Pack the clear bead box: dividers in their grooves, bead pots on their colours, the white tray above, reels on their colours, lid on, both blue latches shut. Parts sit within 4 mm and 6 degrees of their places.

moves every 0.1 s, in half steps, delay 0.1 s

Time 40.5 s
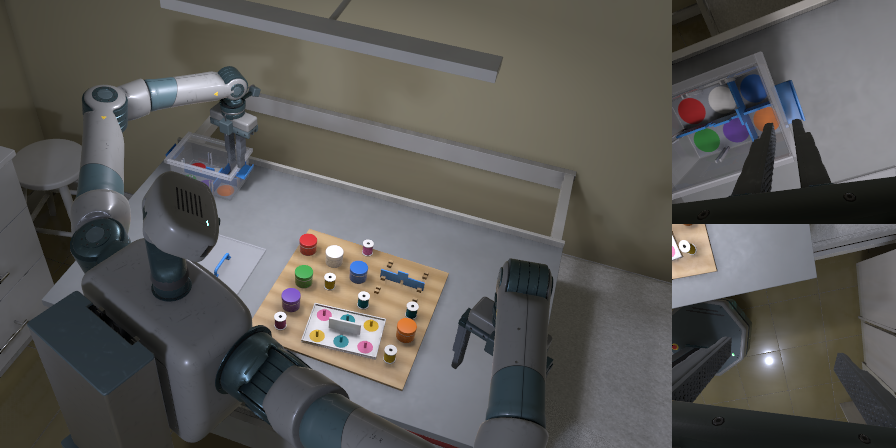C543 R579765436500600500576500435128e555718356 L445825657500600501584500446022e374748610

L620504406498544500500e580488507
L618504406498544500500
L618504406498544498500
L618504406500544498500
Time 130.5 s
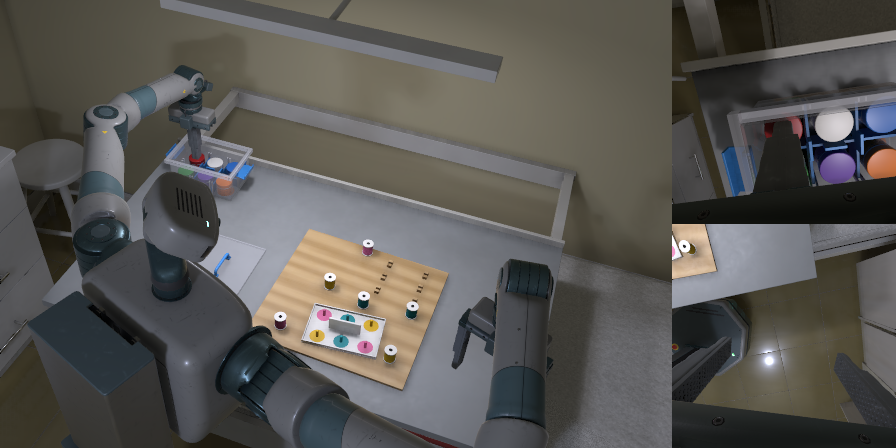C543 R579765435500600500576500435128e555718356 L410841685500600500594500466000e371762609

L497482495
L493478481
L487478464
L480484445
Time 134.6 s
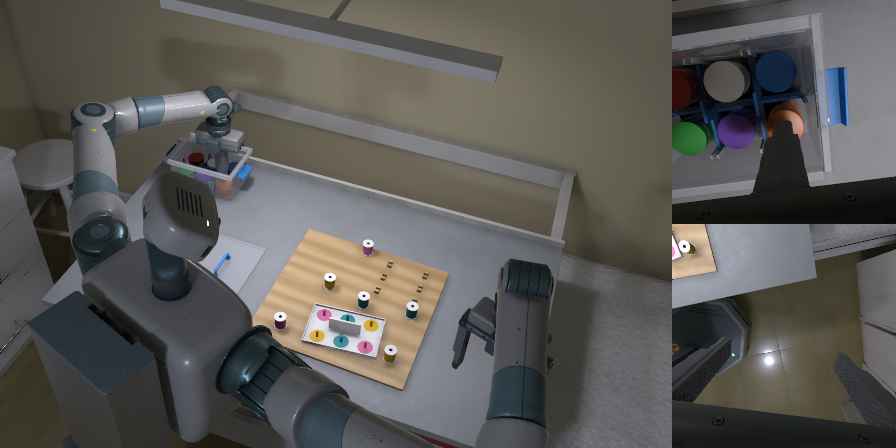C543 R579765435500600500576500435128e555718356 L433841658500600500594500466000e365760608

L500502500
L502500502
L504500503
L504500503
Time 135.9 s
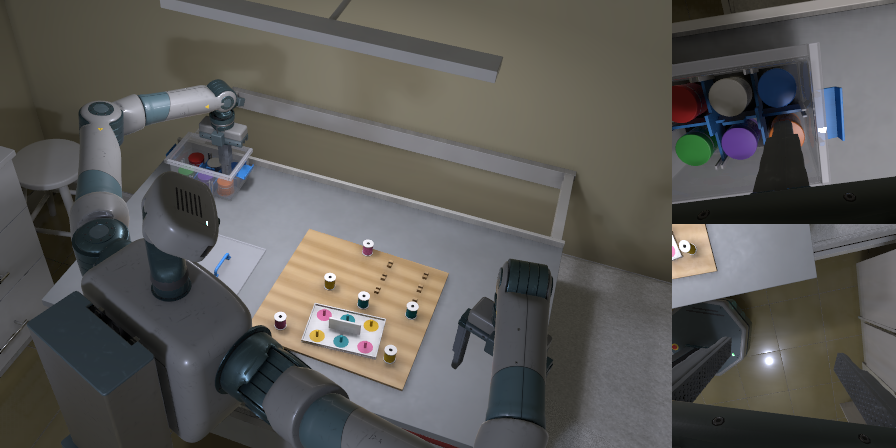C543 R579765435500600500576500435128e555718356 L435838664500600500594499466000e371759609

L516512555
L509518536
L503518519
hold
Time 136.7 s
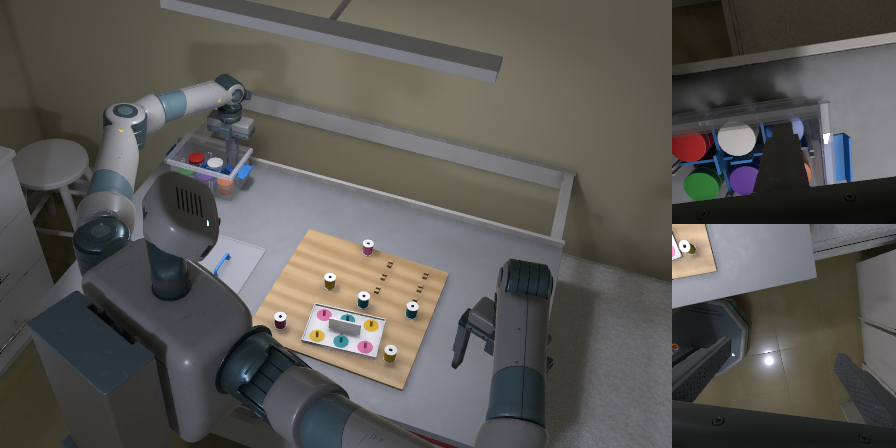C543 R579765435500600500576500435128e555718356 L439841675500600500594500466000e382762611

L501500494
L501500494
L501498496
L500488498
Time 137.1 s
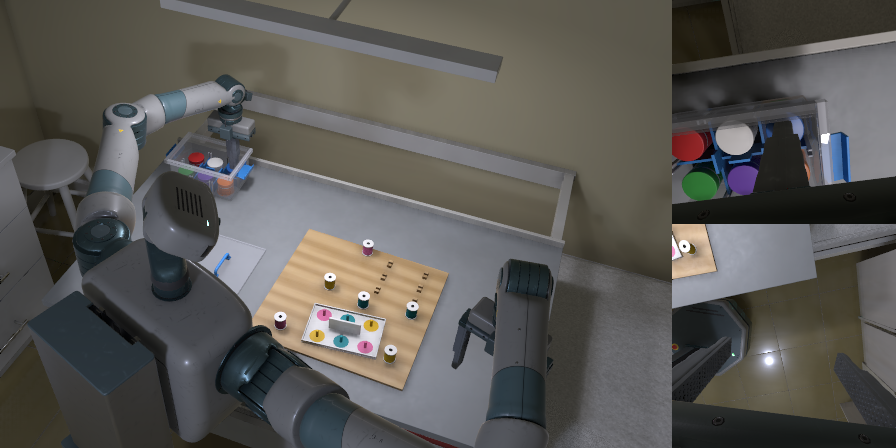C543 R579765435500600500576500435128e555718356 L439841674500600500594500466000e382762611

L498472498
L498442498
L496414497
L491400491
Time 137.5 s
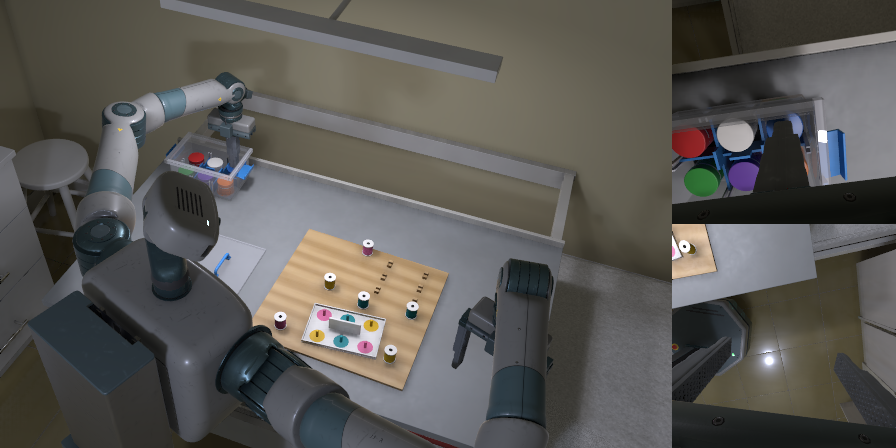C543 R579765436500600500576500435128e555718356 L439838674500600500594500466000e382760611

L481404479
L461424458e443460490
L444448442
L433470432
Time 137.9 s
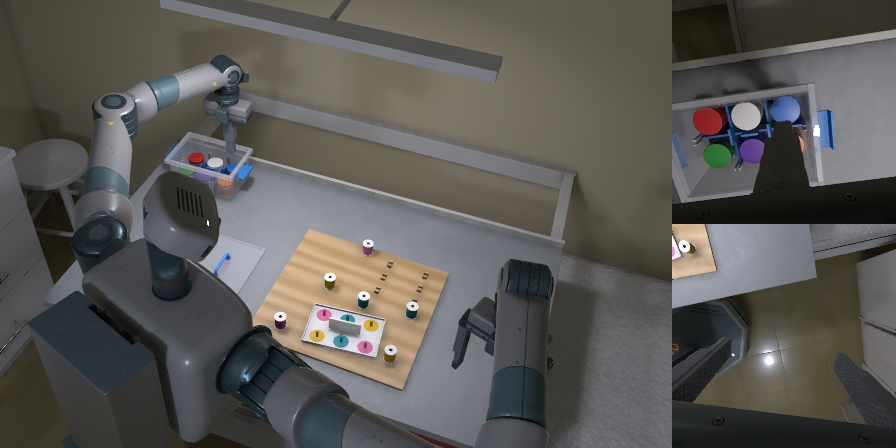C543 R579765435500600500576500435128e555718356 L437824672500600500594500466000e377754610

L433486432
L447494444
L463498460
L479498477
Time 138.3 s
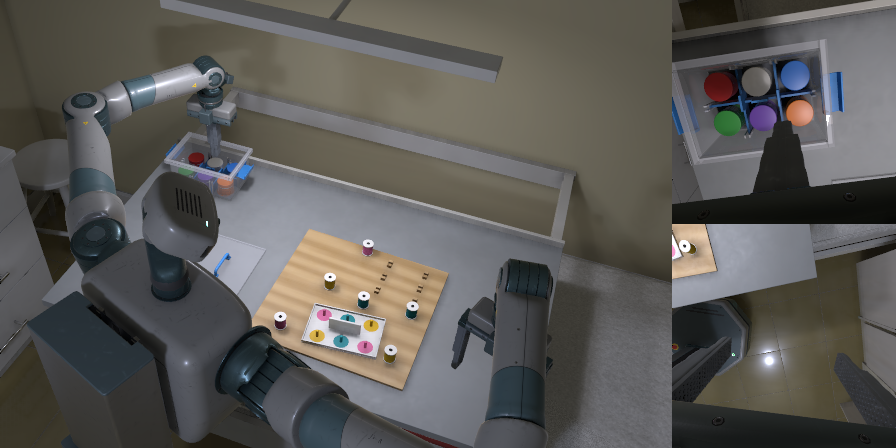C543 R579765435500600500576500435128e555718356 L427820662500600501594500466000e361752607

hold
hold
hold
hold
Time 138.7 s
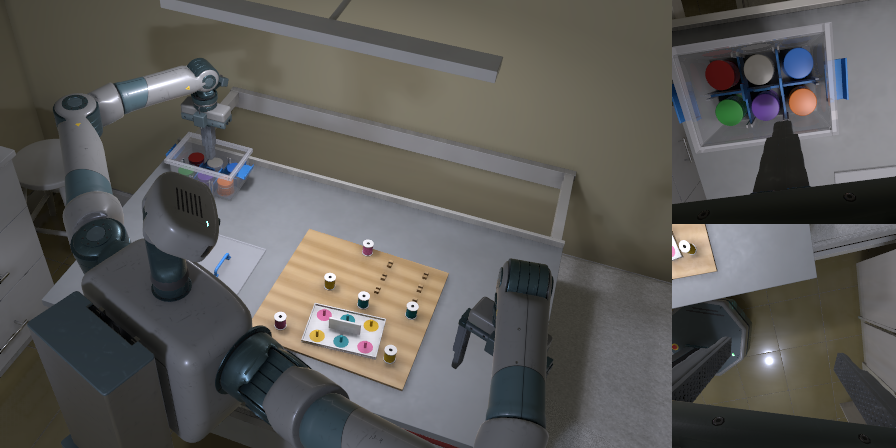C543 R579765436500600500576500435128e555718356 L425820659500600500594500466000e358752605

L508500485500502500526
L520502471
L541504441500508500500
L558506415500514500500
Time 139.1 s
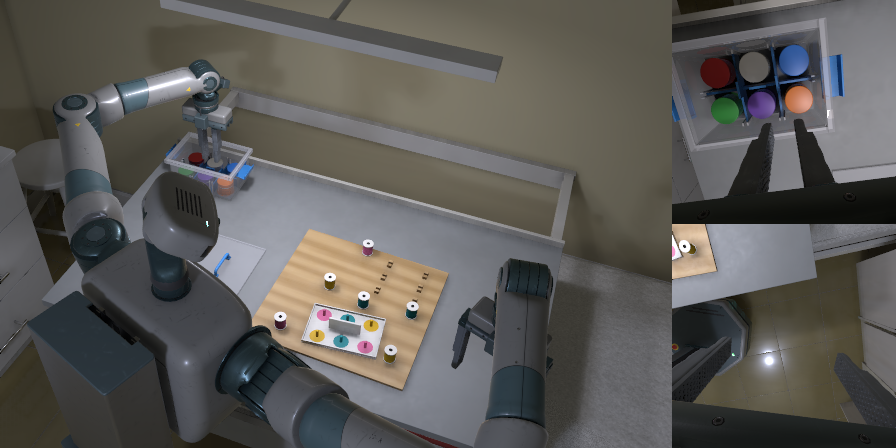C543 R579765436500600500576500435128e555718356 L426821657500600500594500465026e358752605

L576508394500524500500
L583510383500534500500e529498510
L588510377498540500500e537492511
L588512375498544500500
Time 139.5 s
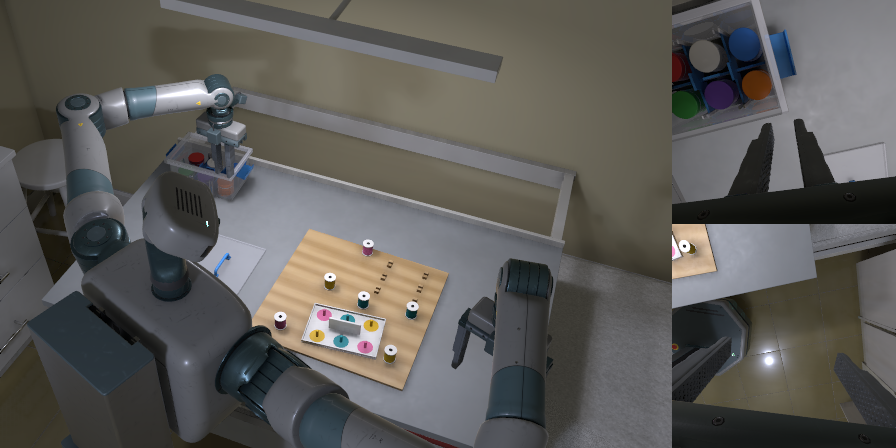C543 R579765435500600500576500435128e555718356 L438822641500600501588500453026e360753606

L589512373498546500500
L589512373498546500500
L589510373498546500500
L589512373498546500500
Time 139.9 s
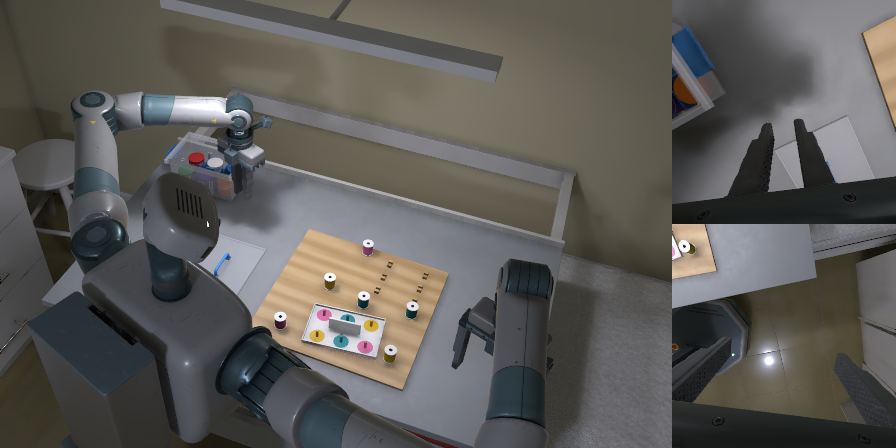C543 R579765435500600500576500435128e555718356 L453824621500600500574500433026e367752608

L589512373498548500500e595496515
L589512373498548500500
L589512373498546498500
L589512373498546498500
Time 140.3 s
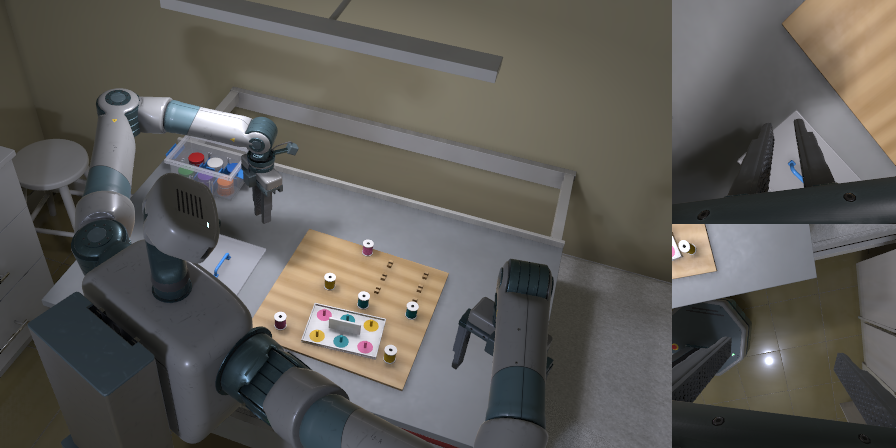C543 R579765435500600500576500435128e555718356 L467826602499600500554500416026e381752611

L589512373498546498500
L588512375500546500500
L588510375500546500500e637502489
L588512375500546500500e640498481
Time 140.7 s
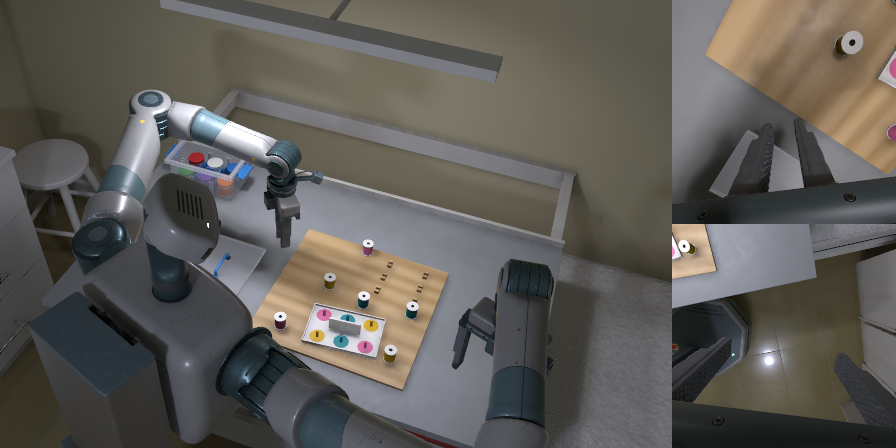C543 R579765435500600500576500435128e555718356 L482828582500600500532500405026e400752612

L587512373498546500500
L587512373498546498500
L588510375498546498500
L588510375498546498500
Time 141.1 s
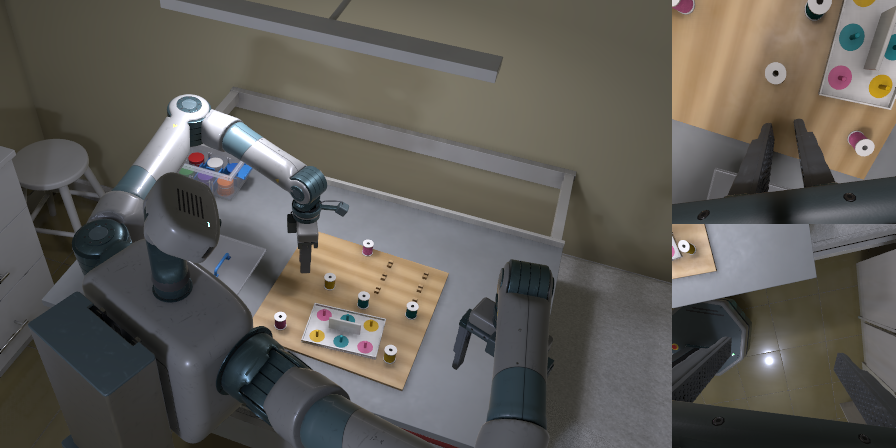C543 R579766435500600500576500435128e555718356 L496831562499600500507500400026e422752608

L588512375500544500500
L586512375500542500500
L581510384500532498500
L571508399498524498500e604508434
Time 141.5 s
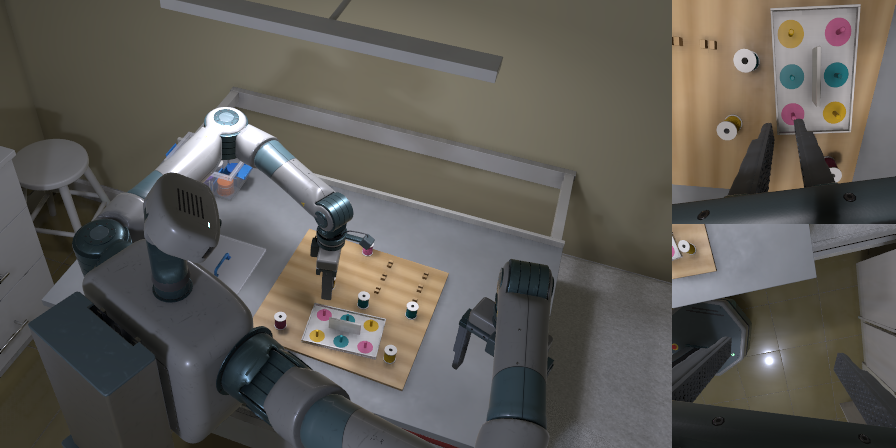C543 R579765435500600500576500435128e555718356 L511833543499600500483500402026e445754600

L551506422498514498500
L534504446
L518502470
L508500485
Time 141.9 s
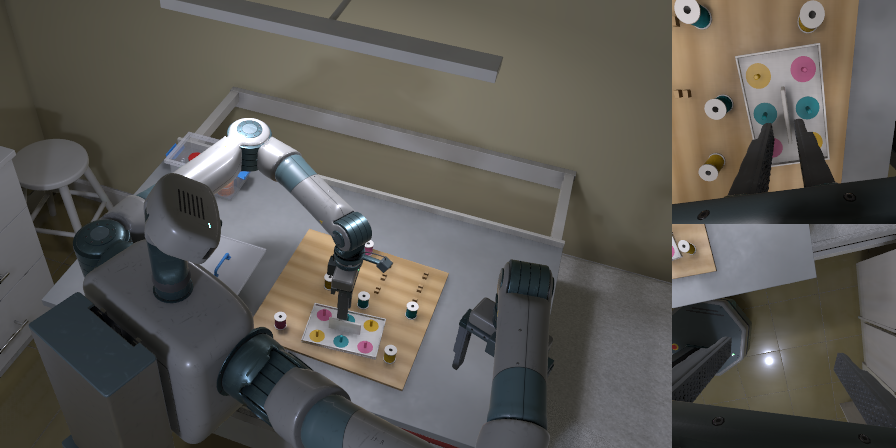C543 R579765435500600500576500435128e555718356 L519834531499600500475500403026e459755591

hold
hold
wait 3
L496498501
L495498503
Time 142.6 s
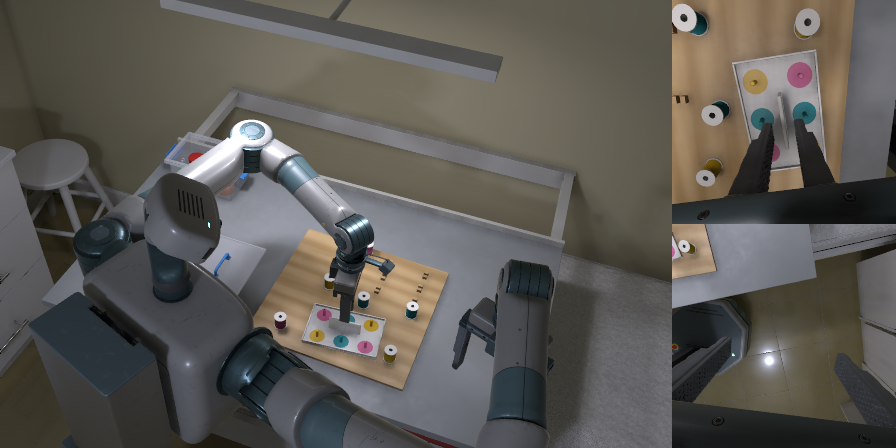C543 R579765435500600500576500435128e555718356 L520834530500600500475500403026e461756589

hold
L496498501
hold
hold
L496512499
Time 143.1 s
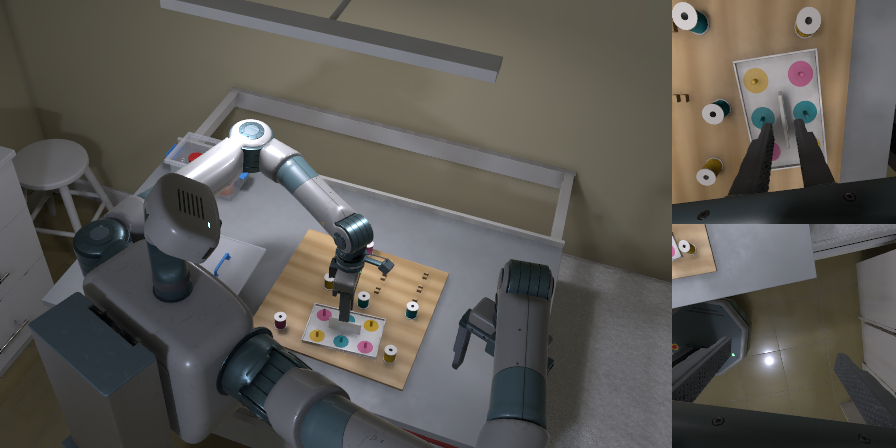C543 R579765435500600500576500435128e555718356 L520834530500600500475500403026e460756590

L496530499
L496550499
L496562499
L498556500
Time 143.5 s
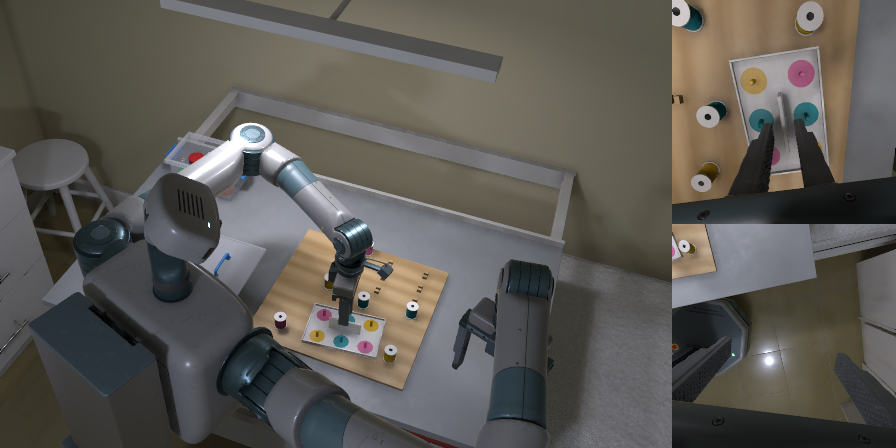C543 R579765435500600500576500435128e555718356 L520839530500600500475500403026e460758590

L496542499
L496524499
hold
L498502500
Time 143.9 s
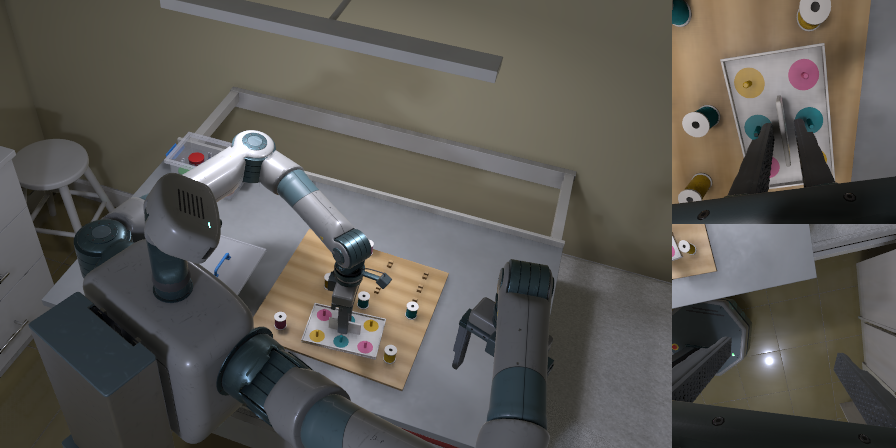C543 R579765435500600500576500435128e555718356 L520846530500600500475500403026e461763590

L498500500500500498490
hold
hold
hold
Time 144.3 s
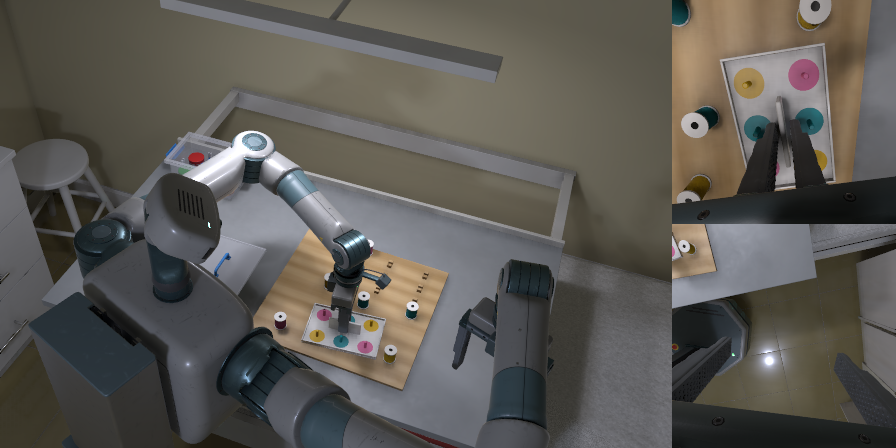C543 R579765435500600500576500435128e555718356 L520846530500600500475500403016e461764590

hold
L498498500500500500484
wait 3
L498490500
L498478500
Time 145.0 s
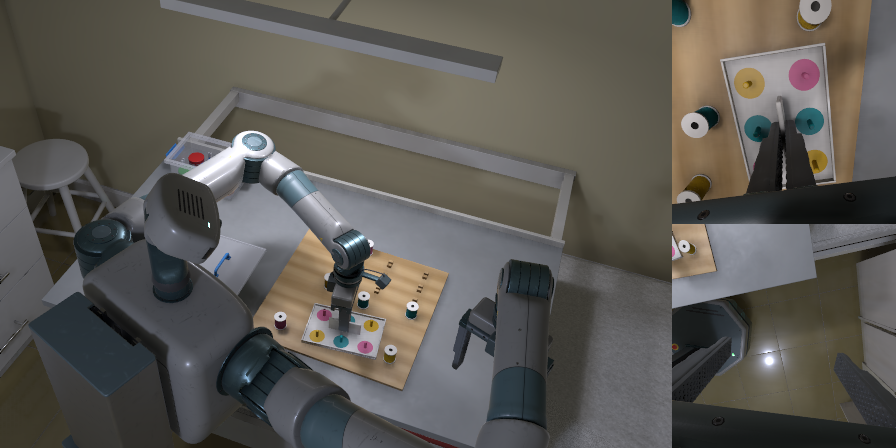C543 R579765435500600500576500435128e555718356 L520846530500600500475500403005e460764590

L493452505
L488420514
L475400533
L458394555
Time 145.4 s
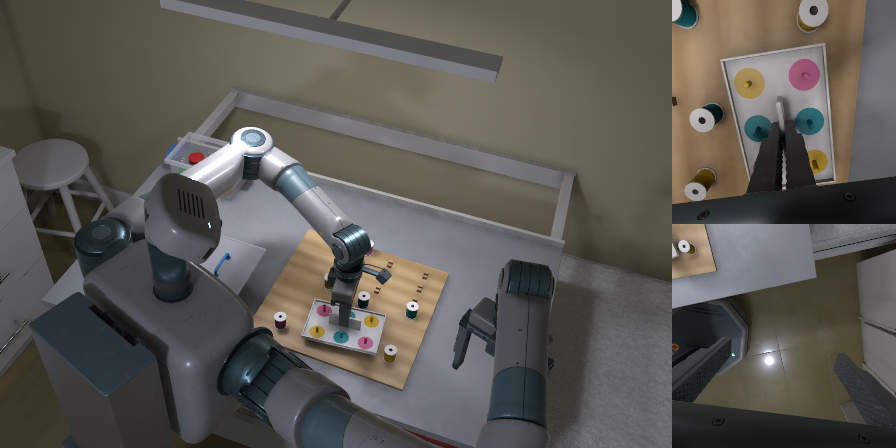C543 R579766435500600500576500435128e555718356 L519840531500600500475500403005e460760590

L442406579502502502500
L430422597e406448553
L422440608504502503500e393460556
L417454613504502501500e383468554
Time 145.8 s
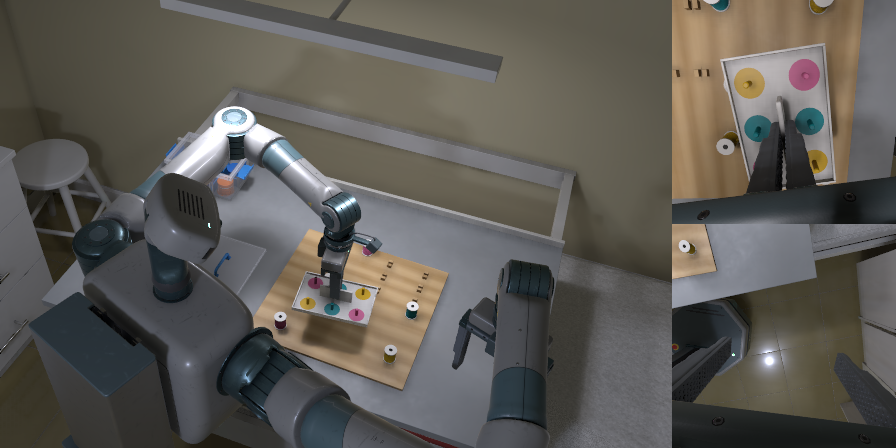C543 R579765435500600500576500435128e555718356 L512826541500600500474500403005e448751597

L415468617e378480549
L414476619504504501500
L414484621
L414490621
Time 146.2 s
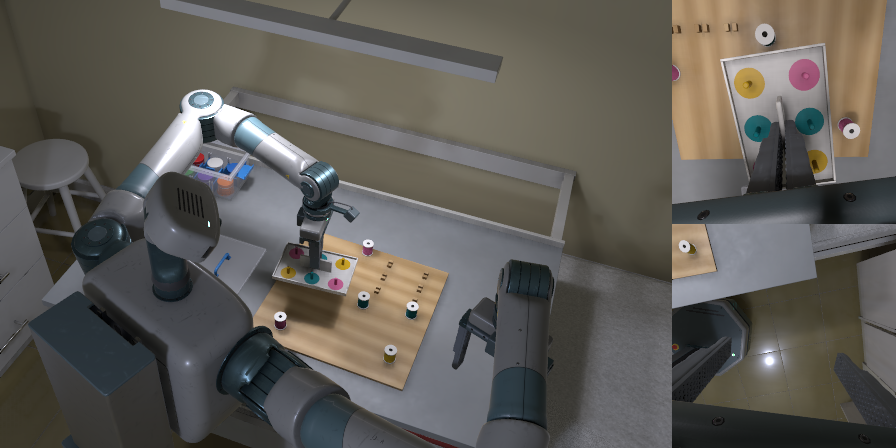C543 R579766435500600500576500435128e555718356 L499820559500600502473502404005e429746606

L414494621502502502500
L414496621504502503500
L412496621e383504514
L412498621504502503500e386500508
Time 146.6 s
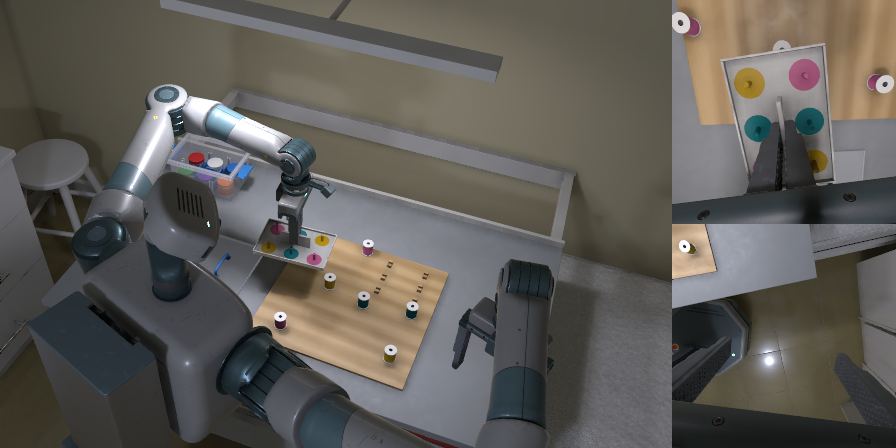C543 R579765435500600500576500435128e555718356 L486818579499600503471502404005e409747611

L412498621504502501500
L412498621504504501500
L414498621
L414498621
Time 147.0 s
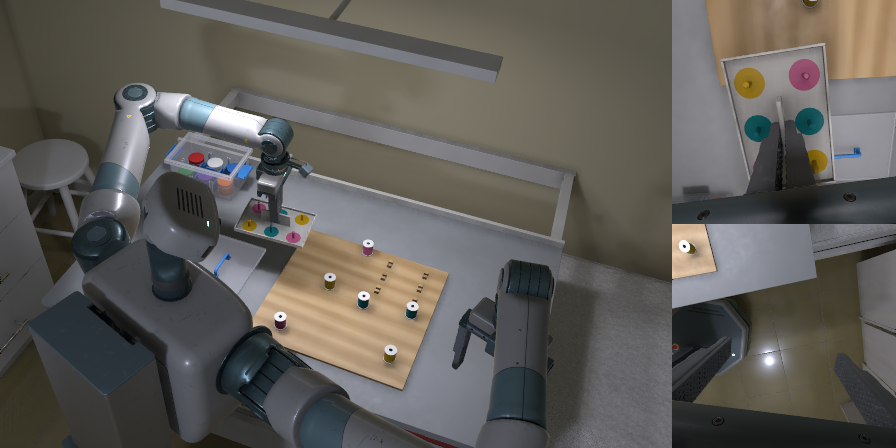C543 R579765435500600500576500435128e555718356 L473818598499600504470504405005e390748611

L414498621504502501500
L412498621e421504487
L412498621504502503500
L412496621504502503500
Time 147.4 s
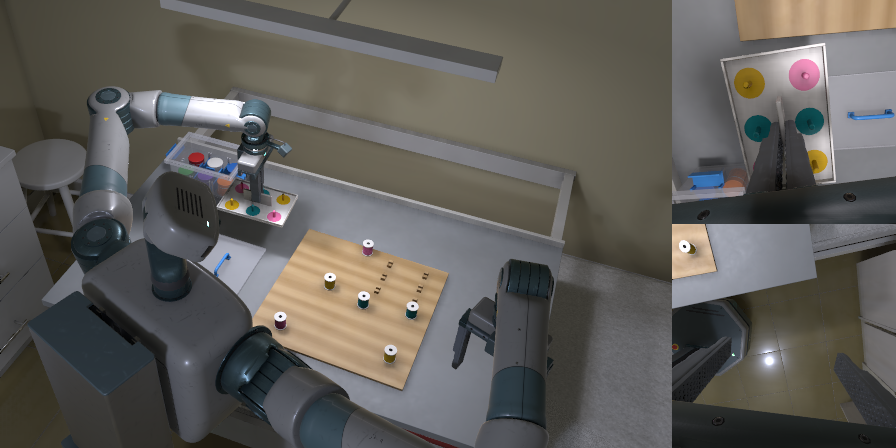C543 R579765435500600500576500435128e555718356 L460819617499600505469505405005e375750610

L414498621504504503500
L414498621
L414498621504502501500
L414498621504502501500e469502492
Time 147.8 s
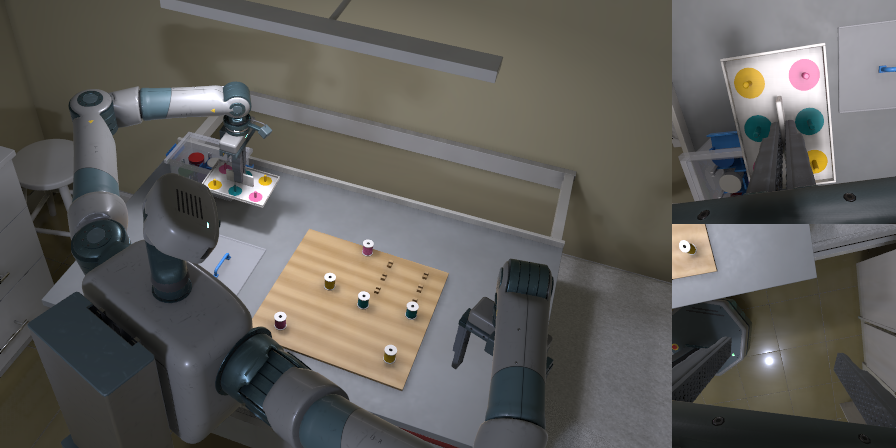C543 R579765435500600500576500435128e555718356 L446818636498600506467505406005e366751608

L412498619504502501500
L414498619504502501500
L417498613504502501500
L427498603
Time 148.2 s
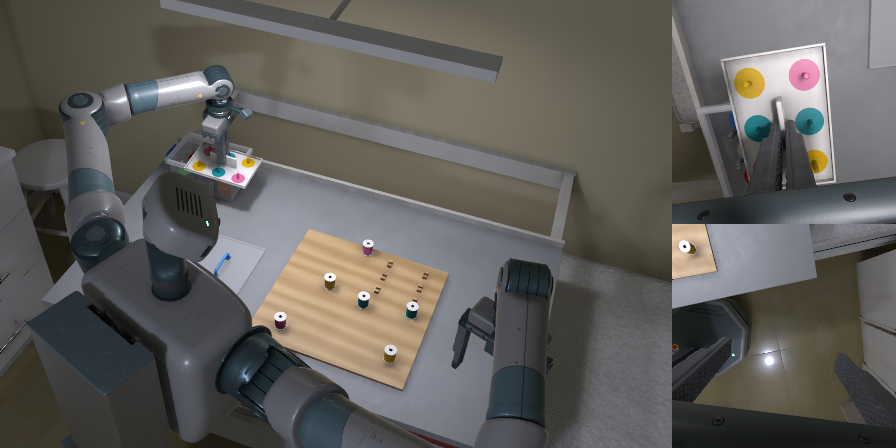C543 R579765435500600500576500435128e555718356 L433818655498600508466506406005e361752606

L440496582
L457496561
L475496537
L487496518
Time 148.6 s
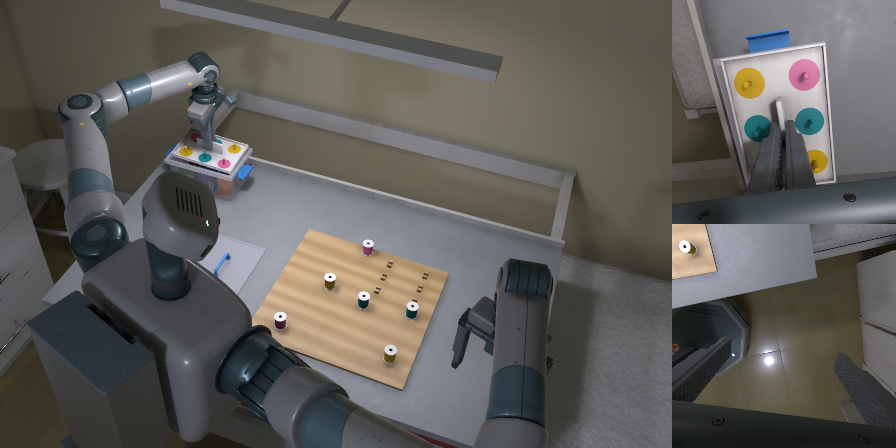C543 R579765436500600500576500435128e555718356 L422818670498600508466507406005e361753606

L495498507502500500500
hold
L498498498
hold
